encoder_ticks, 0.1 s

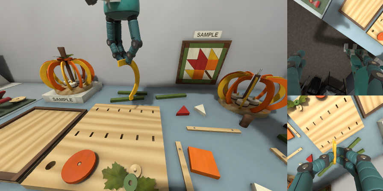R joints 97 52 -70 101 93 -93 40, 473 -117 198, 8 -3 -100, 87 49 6, 0, tips 0 -9 145, 12 8 146, -12 7 147. L joints 107 110 -71 124 -61 101 -49, 299 371 316, 0 0 -100, 0 -100 0, 126, tips 0 75 145, 12 -74 147, -12 -74 147. Torso joints 475. Base. Head -25 29. Camera 190 -39 235, 79 -37 -48, -43 -90 0
3157,2644,1253,3196,3106,990,2508,0,0,-9,145,12,8,146,-12,7,147,3265,3301,1244,3456,1354,3199,1490,126,0,75,145,12,-74,147,-12,-74,147,475,0,0,2048,1761,2373

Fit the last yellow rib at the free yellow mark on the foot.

3137,2762,1259,3313,3138,986,2673,0,0,5,138,12,-3,142,-12,-5,141,3266,3301,1245,3456,1354,3200,1490,126,0,75,145,12,-74,147,-12,-74,147,475,0,0,2048,1760,2373
